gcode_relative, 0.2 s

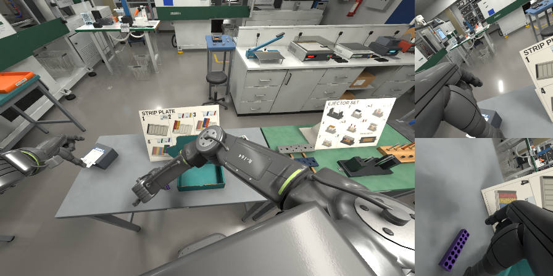R 460 101 72, 7 -32 -95, 97 24 0, 59, tips 13 -10 103, 13 86 105, 6 36 62, -8 34 55, -18 33 50. L 497 276 355, 29 -22 -93, -96 -7 -29, 59, tips 13 10 103, 13 -86 105, 5 -36 62, -9 -34 56, -18 -33 50. Base. Head -19 50. Camera 127 -22 724, 60 -21 -77, -33 -95 0

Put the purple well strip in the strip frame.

T1 G91 G1 X2.9 Y-1.4 Z-15.8 A0.0 B0.0 C0.0 S58.7
T2 G91 G1 X0.0 Y0.0 Z0.0 A0.0 B0.0 C0.0 S58.6
